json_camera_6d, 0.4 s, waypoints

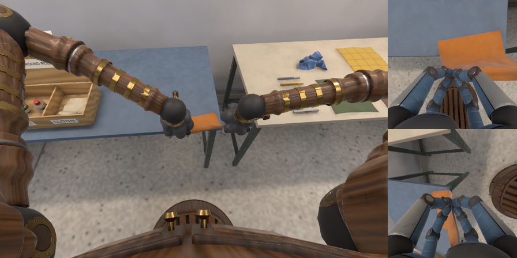R 168 -19 787, -2 16 99, -67 73 -13, 5, tips 0 -14 176, 11 1 176, 1 11 176, -12 -2 176. L -69 -6 782, -2 17 99, 67 -73 14, 5, tips 0 11 177, 10 2 176, -1 -13 177, -12 2 176. Base. Camera 795, 0 -52 -86
{"right": {"position": [0.168, -0.019, 0.787], "rotation": [0.742, 0.663, -0.095, -0.670, 0.731, -0.131], "gripper": 0.005, "thumb": [0.000, -0.014, 0.176], "index": [0.011, 0.001, 0.176], "middle": [0.001, 0.011, 0.176], "ring": [-0.012, -0.002, 0.176]}, "left": {"position": [-0.069, -0.006, 0.782], "rotation": [-0.746, -0.659, 0.094, 0.665, -0.733, 0.141], "gripper": 0.005, "thumb": [0.000, 0.011, 0.177], "index": [0.010, 0.002, 0.176], "middle": [-0.001, -0.013, 0.177], "ring": [-0.012, 0.002, 0.176]}, "base": [0.000, 0.000, 0.000]}

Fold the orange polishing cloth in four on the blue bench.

{"right": {"position": [0.160, -0.039, 0.754], "rotation": [0.744, 0.656, -0.127, -0.668, 0.727, -0.158], "gripper": 0.000, "thumb": [0.000, 0.000, 0.167], "index": [-0.012, 0.000, 0.160], "middle": [0.000, -0.012, 0.160], "ring": [0.012, 0.000, 0.160]}, "left": {"position": [-0.075, -0.020, 0.760], "rotation": [-0.746, -0.655, 0.121, 0.665, -0.727, 0.170], "gripper": 0.000, "thumb": [0.000, -0.006, 0.166], "index": [-0.013, 0.000, 0.160], "middle": [0.000, 0.012, 0.160], "ring": [0.012, 0.000, 0.160]}, "base": [0.000, 0.000, 0.000]}
